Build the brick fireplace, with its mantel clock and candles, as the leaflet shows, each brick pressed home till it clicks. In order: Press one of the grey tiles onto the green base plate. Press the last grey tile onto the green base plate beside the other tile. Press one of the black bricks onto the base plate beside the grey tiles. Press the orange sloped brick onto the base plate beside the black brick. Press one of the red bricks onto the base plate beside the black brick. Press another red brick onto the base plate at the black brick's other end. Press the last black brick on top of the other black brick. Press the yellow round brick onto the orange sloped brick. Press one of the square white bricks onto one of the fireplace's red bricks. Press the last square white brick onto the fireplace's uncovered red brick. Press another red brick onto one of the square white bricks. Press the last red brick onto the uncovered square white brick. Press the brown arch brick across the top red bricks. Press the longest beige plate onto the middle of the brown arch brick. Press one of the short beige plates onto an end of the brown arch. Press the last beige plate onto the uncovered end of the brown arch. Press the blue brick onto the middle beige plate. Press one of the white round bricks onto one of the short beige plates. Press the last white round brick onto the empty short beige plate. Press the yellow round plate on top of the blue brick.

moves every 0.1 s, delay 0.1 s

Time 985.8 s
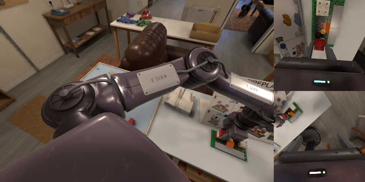C550 R629574230504600501552499414110e584498165 L607644297500600500458500409037e537550308 E554550

L454486508499502500500e472482542
L445494510499503500500
L444500510
L444504509500502500500
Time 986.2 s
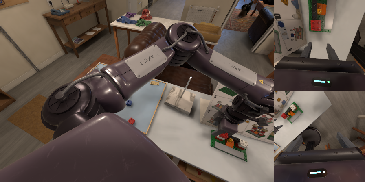C550 R629574230504600501552499414110e584498165 L590637300500600500455500411046e525542325 E554550

L445504509500503500500
L445504509500503501500
L445503510500502501500e462497523
L444503510499502501500e459498521
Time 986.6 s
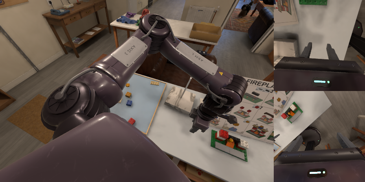C550 R629574229504600501552499414110e585498165 L566639304501600500452501412046e508541339 E554550

L444504510499503501500e458500518
L445504510500503500500
L445503509500502500500
L444504509500502501500
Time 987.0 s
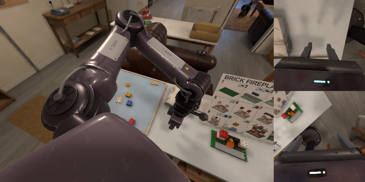C550 R629574230504600501552499414110e585498165 L542641308501600500448500414046e488541348 E554550

L445504510500503501500
L446503510500503500500
L445503510500502500500
L445504509500502501500
